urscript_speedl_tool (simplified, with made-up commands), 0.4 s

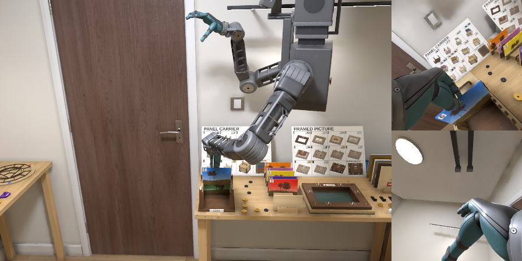R 0 113 1650, -77 34 -54, -47 -88 11, 96, tips 15 -12 123, 21 106 124, 4 106 125, -13 107 122. L 86 804 1613, -2 100 6, -17 6 -98, 1, tips 15 -39 125, 21 -55 126, 4 -55 125, -13 -52 122. Base. Camera 992, -1 35 94, 100 3 0

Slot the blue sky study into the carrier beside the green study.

right: speedl(in_tool([0.000, 0.000, 0.000, 0.00, 0.00, 0.00]), a=5)
right: rq_move(0)
right: set_thumb([0.000, 0.000, 0.000])
right: set_index([0.000, 0.000, 0.000])
right: set_middle([0.000, 0.000, 0.000])
right: set_ring([0.000, 0.000, 0.000])
left: speedl(in_tool([0.004, 0.006, 0.075, 0.33, -0.01, 0.01]), a=5)
left: rq_move(255)
left: set_thumb([0.000, 0.000, 0.000])
left: set_index([0.000, 0.000, 0.000])
left: set_middle([0.000, 0.000, 0.000])
left: set_ring([0.000, 0.000, 0.000])
set_base([0.000, 0.000, 0.000])
